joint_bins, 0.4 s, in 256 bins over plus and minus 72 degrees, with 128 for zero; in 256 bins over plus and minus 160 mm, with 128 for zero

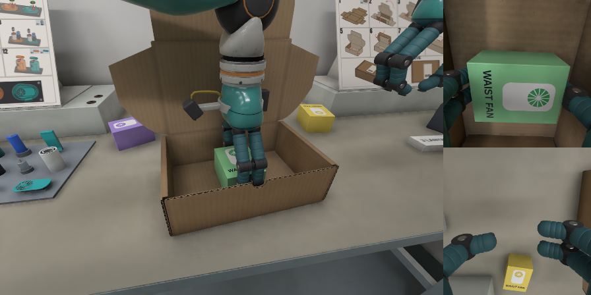R joints 117 68 -120 92 115 -63 -68, 501 -300 161, 0 0 -100, -21 98 0, 40, tips 0 -29 130, 12 28 131, -12 28 131. L joints 92 24 -86 78 87 -75 -91, 465 -27 40, 1 0 -100, 97 26 1, 83, tips 0 51 145, 12 -50 147, -12 -50 147. Torso joints 479. Base. Head 0 33. Camera 197 0 253, 84 0 -55, 0 -100 0

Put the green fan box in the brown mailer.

128 128 128 128 128 128 128 82 128 128 128 128 128 128 128 128 128 128 128 128 128 128 128 128 188 128 135 128 128 121 128 128 122 128 128 128 128 128 128 128
